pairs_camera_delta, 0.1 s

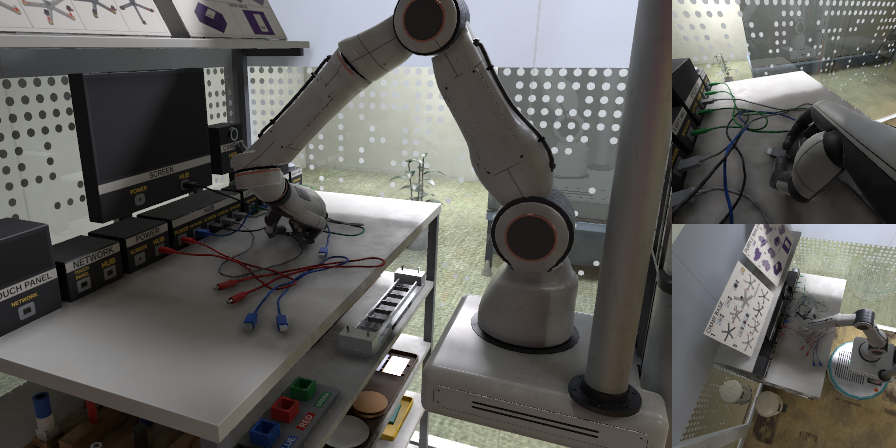R -111 25 1302, -27 64 72, 87 -15 46, 6, tips 27 48 155, 25 86 156, 9 64 89, -14 61 79, -31 59 72. Base. Camera 415, -1 -95 -30

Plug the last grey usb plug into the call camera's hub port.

position x=-2 y=+4 z=+3 rotation rx=+0.4 ry=+2.4 rz=+0.7 grip=+3 thumb thumb_x=-1 thumb_y=-3 thumb_z=+0 index index_x=-1 index_y=+2 index_z=+0 middle middle_x=+0 middle_y=-2 middle_z=+9 ring ring_x=+0 ring_y=-4 ring_z=+5 little little_x=+1 little_y=-2 little_z=+5 | base forward=+0 left=+0 turn_left=+0.0
